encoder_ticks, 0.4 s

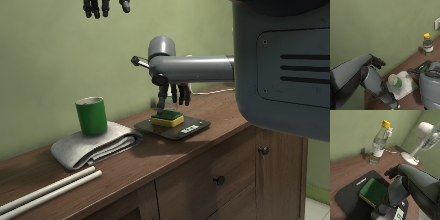R joints 36 32 -42 89 9 -100 116, 646 -237 79, 21 6 -98, 30 -95 0, 96, tips 17 -13 122, 29 106 124, 6 107 125, -18 107 121. L joints 100 38 -64 76 -110 87 -122, 605 -52 383, 0 0 -100, -100 0 0, 96, tips 17 13 122, 29 -106 123, 6 -107 125, -18 -107 121. Torso joints 663. Camera -27 343 342, 73 -61 -30, -66 -74 -11
2458,2418,1569,3061,2150,907,3366,96,17,-13,122,29,106,124,6,107,125,-18,107,121,3182,2480,1324,2917,792,3039,664,96,17,13,122,29,-106,123,6,-107,125,-18,-107,121,663

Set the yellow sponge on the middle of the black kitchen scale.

2407,2485,1635,3266,2173,774,3341,96,17,-12,122,29,105,124,6,107,125,-18,107,121,3182,2480,1323,2918,791,3039,665,96,17,13,122,29,-106,123,6,-107,125,-18,-107,121,664
